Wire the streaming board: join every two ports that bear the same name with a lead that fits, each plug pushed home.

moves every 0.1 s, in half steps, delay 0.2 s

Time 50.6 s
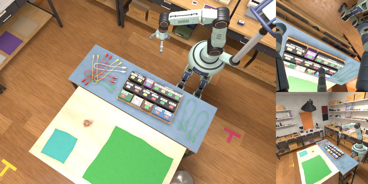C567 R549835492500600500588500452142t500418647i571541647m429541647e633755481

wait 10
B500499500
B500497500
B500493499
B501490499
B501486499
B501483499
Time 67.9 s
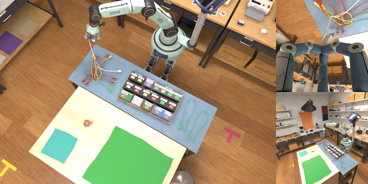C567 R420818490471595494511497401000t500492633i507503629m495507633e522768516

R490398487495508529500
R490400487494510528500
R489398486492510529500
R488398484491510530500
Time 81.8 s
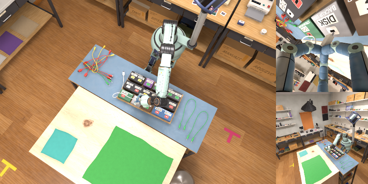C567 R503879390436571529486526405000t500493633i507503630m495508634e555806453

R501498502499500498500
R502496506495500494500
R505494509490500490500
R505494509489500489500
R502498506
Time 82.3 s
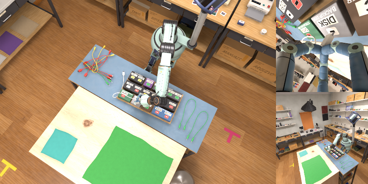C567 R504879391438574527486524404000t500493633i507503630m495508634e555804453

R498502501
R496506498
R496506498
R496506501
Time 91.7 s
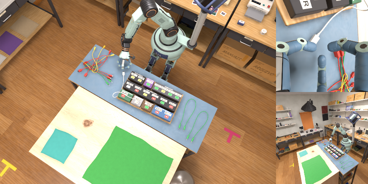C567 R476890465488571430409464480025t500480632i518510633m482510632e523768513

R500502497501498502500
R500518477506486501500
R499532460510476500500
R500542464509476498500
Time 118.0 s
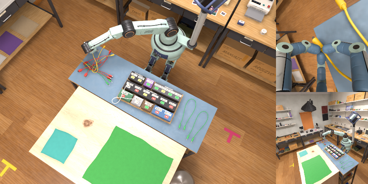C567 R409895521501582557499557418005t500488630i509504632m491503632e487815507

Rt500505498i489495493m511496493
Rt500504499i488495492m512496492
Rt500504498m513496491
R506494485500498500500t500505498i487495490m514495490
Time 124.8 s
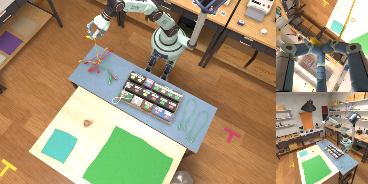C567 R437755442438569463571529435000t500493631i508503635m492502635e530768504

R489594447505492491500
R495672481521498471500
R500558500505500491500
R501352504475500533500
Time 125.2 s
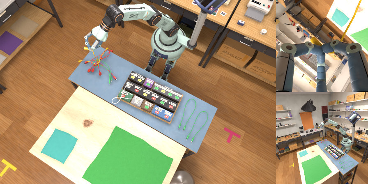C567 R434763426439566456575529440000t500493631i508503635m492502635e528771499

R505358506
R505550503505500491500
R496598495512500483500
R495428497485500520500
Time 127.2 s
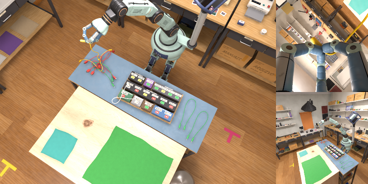C567 R434740426427544447568534435000t500493631i508503635m492502635e531768501

hold
hold
hold
hold
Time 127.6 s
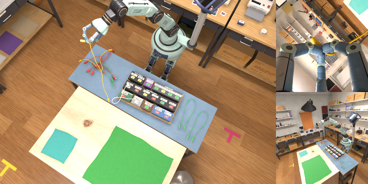C567 R434740426427544447568534435000t500493631i508503635m492502635e531768501

hold
hold
hold
hold
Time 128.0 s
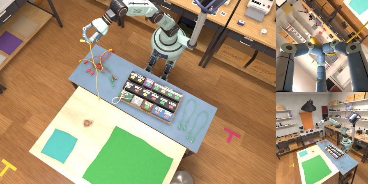C567 R434740426427544447568534435000t500493631i508503635m492502635e531768501

hold
hold
hold
hold
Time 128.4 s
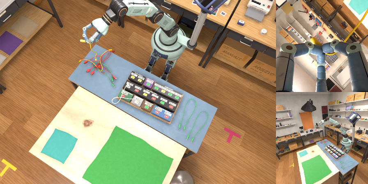C567 R434740426427544447568534435000t500493631i508503635m492502635e531768501

hold
hold
hold
hold
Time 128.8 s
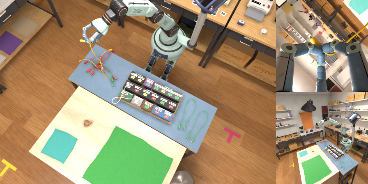C567 R434740426427544447568534435000t500493631i508503635m492502635e531768501

hold
hold
hold
hold
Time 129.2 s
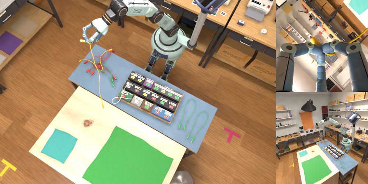C567 R434740426427544447568534435000t500493631i508503635m492502635e531768501

hold
hold
hold
hold
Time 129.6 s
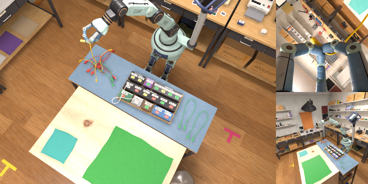C567 R434740426427544447568534435000t500493631i508503635m492502635e531768501

hold
hold
hold
hold
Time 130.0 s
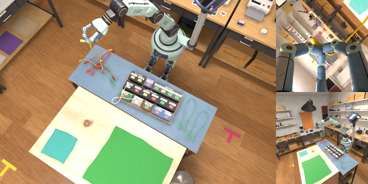C567 R434740426427544447568534435000t500493631i508503635m492502635e531768501

hold
hold
hold
hold
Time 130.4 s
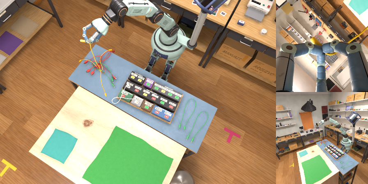C567 R434740426427544447568534435000t500493631i508503635m492502635e531768501

hold
hold
hold
hold
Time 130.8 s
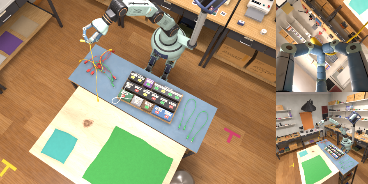C567 R434740426427544447568534435000t500493631i508503635m492502635e531768501

hold
hold
hold
hold
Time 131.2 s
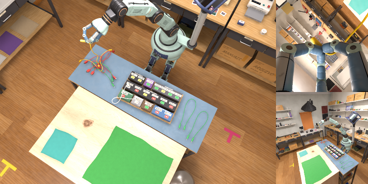C567 R434740426427544447568534435000t500493631i508503635m492502635e531768501

hold
hold
hold
hold
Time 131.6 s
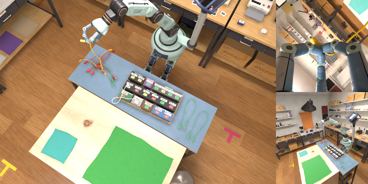C567 R434740426427544447568534435000t500493631i508503635m492502635e531768501

hold
hold
hold
hold
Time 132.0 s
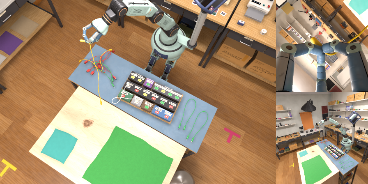C567 R434740426427544447568534435000t500493631i508503635m492502635e531768501

hold
hold
hold
hold
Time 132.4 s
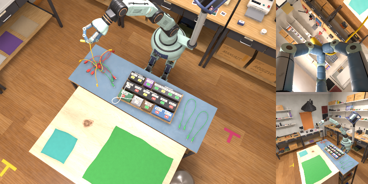C567 R434740426427544447568534435000t500493631i508503635m492502635e531768501

hold
hold
hold
hold
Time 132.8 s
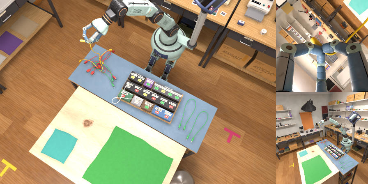C567 R434740426427544447568534435000t500493631i508503635m492502635e531768501

hold
hold
hold
hold
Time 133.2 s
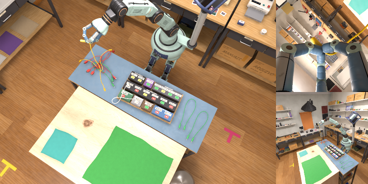C567 R434740426427544447568534435000t500493631i508503635m492502635e531768501

hold
hold
hold
hold
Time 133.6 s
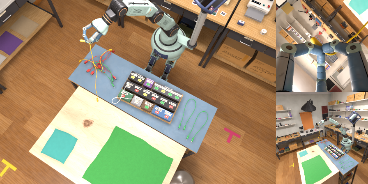C567 R434740426427544447568534435000t500493631i508503635m492502635e531768501

hold
hold
hold
R505500532503504498500
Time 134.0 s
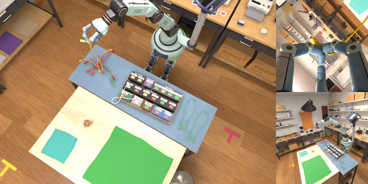C567 R434740426427544447568534435000t500493631i508503635m492502635e531768501

R509502564506510495500
R516500592504516492500
R519504602501520489500
R521508605499524486500
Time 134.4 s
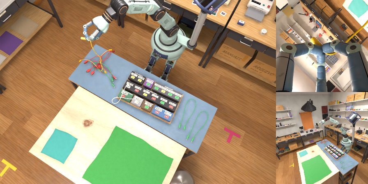C567 R434740432426546450566534433000t500493631i508503635m492502635e535764505

R521510605496528485500
R522514602493532485500
R524516598492534483500
R525520590489532483500
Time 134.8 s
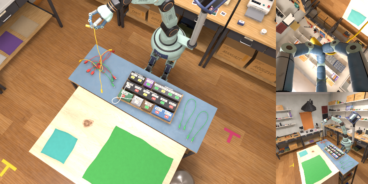C567 R439742455424552462557527422000t500493631i508503635m492502635e549756516

R523522581488532484500
R522524574486534485500
R523526568487534487500
R521528560487532487500
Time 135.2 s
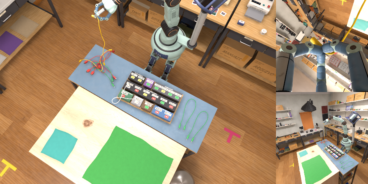C567 R444746475422558475539514409000t500493631i508503635m492502635e560753523

R519528554485532487500
R517528548483532488500
R515532542484532490500
R514532535484532490500
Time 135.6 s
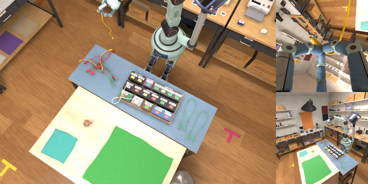C567 R449752489424563487517500401000t500493631i508503635m492502635e568752525

R512534529481534489500
R510534523481532489500
R510534515483530491500
R509538508483530491500
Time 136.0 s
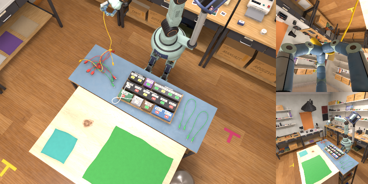C567 R452760497427568496492486401000t500493631i508503635m492502635e572752527

R510544500480532490500
R517552489480530488500
R527560479480528488500
R541568465479528486500
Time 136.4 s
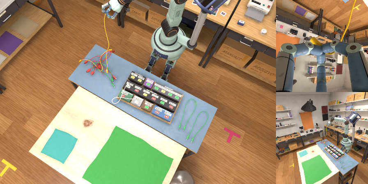C567 R454768499431573503468474409000t500493631i508503635m492502635e572752527

R552572456480528485500
R560572450480528485500
R563566448480530488500
R568560444480530490500
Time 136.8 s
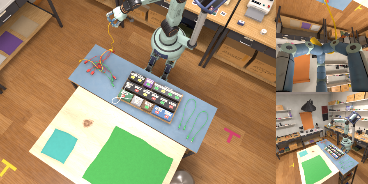C567 R462783493440580505447465423000t500493631i508503635m492502635e574752529

R571554442481528492500
R574550439479526493500
R576546438481524495500
R577544437482524496500
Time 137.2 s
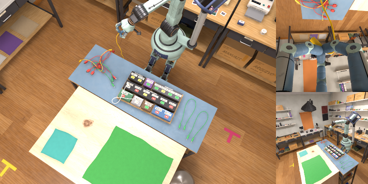C567 R477796481446584506430460442000t500493631i508503635m492502635e575752534

R577542437482522496500
R579544436482520496500
R579544436485520497500
R577546437487520500500
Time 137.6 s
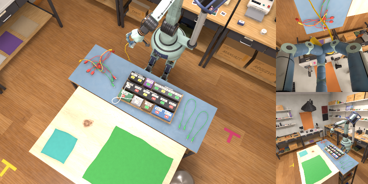C567 R491805469449586505421455459000t500493631i508503635m492502635e572751537

R577548437487520500500
R574552439488520501500
R574556439490520503500
R573560440491518505500
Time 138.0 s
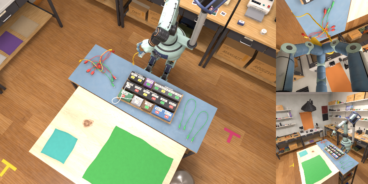C567 R508815456449586504416451476000t500493631i508503635m492502635e566752534

R571564442492518506500
R568564444493518508500
R568568444495516509500
R568570447495514509500
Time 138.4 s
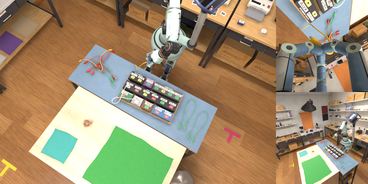C567 R524827443446584505416447492000t500493631i508503635m492502635e563753521

R566572448493514511500
R561576452493514511500
R558580454494514512500
R554588458495512514500
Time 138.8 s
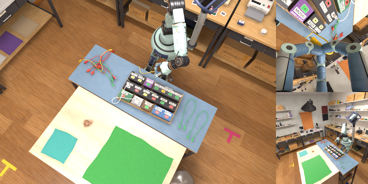C567 R540843430440579510421439506000t500493631i508503635m492502635e566758502

R546592461495510514500
R539596469500506510500
R533594474508500507500
R524576482508498504500
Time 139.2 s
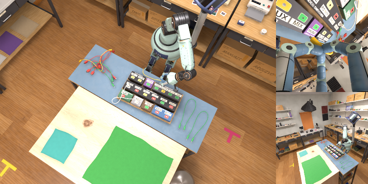C567 R551862421433573513428432516000t500493631i508503635m492502635e574769482

R516556488507498502500
R506528495
hold
hold
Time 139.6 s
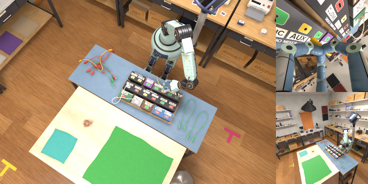C567 R556878416430570518431428512000t500493631i508503635m492502635e579780469

hold
R500500500
hold
hold
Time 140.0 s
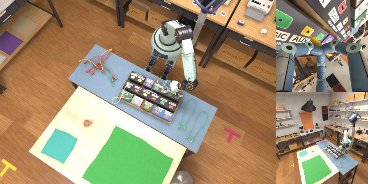C567 R557879416430570517431428512000t500493631i508503635m492502635e580781468

hold
hold
hold
hold
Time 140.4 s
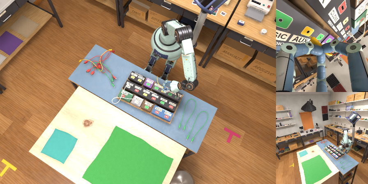C567 R557879416430570517431428512000t500493631i508503635m492502635e580781468

hold
hold
hold
R502500499498500501500
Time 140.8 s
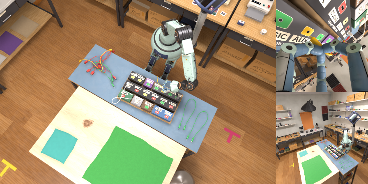C567 R557879416430570517431428512000t500493631i508503635m492502635e580781468

R506502495495500507500
R511502494493500511500
R511502494491500512500
R506504495
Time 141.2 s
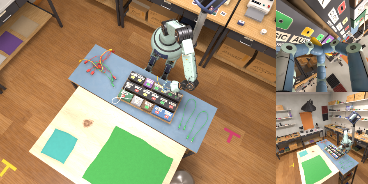C567 R557879416429569516432427513000t500493631i508503635m492502635e580781468

R502508499
R497510502
R495508504
R497506502
